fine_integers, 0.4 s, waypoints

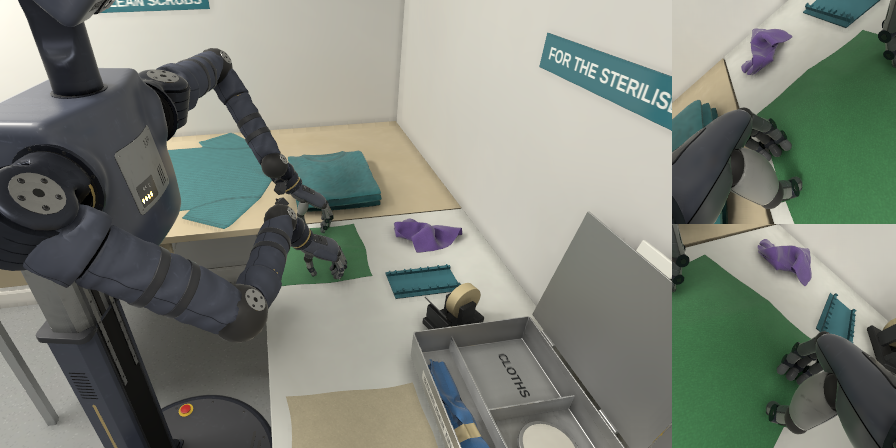R 398 224 868, -4 8 -100, 95 33 -1, 35, tips 15 22 124, 21 72 125, 4 72 125, -13 72 122, -28 75 109. L 354 415 868, 0 -9 -100, -99 -12 1, 35, tips 15 -22 125, 21 -71 126, 4 -72 126, -13 -72 122, -28 -74 110. Base. Camera 496 -663 1611, -6 83 -56, 100 6 -1
39797,22401,86781,-17796,-24969,-658,3508,1481,2161,12412,2076,7156,12527,399,7182,12526,-1279,7210,12193,-2767,7451,10928,35380,41460,86789,23001,-20364,870,3463,1524,-2196,12453,2115,-7146,12578,354,-7172,12566,-1278,-7200,12188,-2793,-7425,10967,0,0,0

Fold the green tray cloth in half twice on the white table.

39718,22439,86297,-17798,-24978,-686,3534,1472,2075,12470,2073,7162,12524,388,7138,12537,-1277,7216,12189,-2740,7482,10900,35357,41441,86238,23140,-20301,978,3526,1529,-2206,12454,2123,-7180,12523,459,-7229,12571,-1276,-7220,12185,-2784,-7362,10966,32,-1,-1
